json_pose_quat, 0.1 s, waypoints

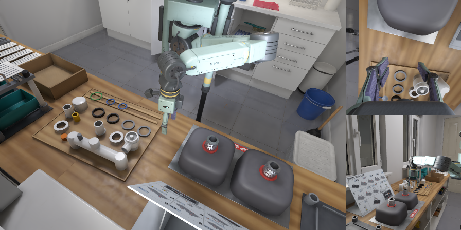R 621 46 119, 0 0 -100, 100 5 0, 71. Base. Camera 1087 167 659, -68 -15 -72, -29 95 7
{"arm": {"position": [0.621, 0.046, 0.119], "rotation": [0.000, -0.690, -0.724, -0.003], "gripper": 0.071}, "base": [0.000, 0.000, 0.000]}

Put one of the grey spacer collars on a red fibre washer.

{"arm": {"position": [0.615, -0.032, 0.094], "rotation": [-0.001, -0.629, -0.778, 0.000]}}
